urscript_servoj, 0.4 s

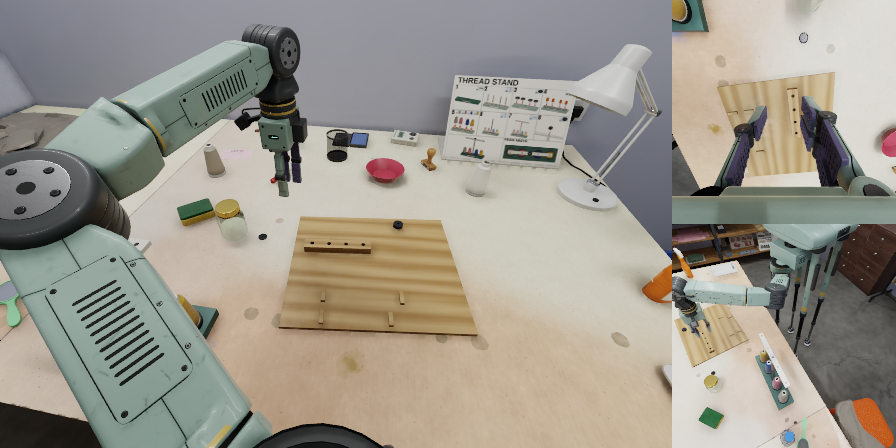R joints -46 112 83 83 70 99 -112, 776 12 988, 0 1 -100, 95 -31 0, 44. Torso joints 612. Base. Camera 238 -12 1347, 73 -11 -67, -15 -99 0
servoj([-0.7943, 1.9466, 1.4526, 1.4469, 1.2142, 1.7310, -1.9549])
rq_move(162)
set_torso([0.612])
set_base([0.000, 0.000, 0.0000])

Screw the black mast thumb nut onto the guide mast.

servoj([-0.5413, 1.9176, 1.5155, 1.3296, 1.2511, 1.7031, -2.0704])
set_torso([0.610])
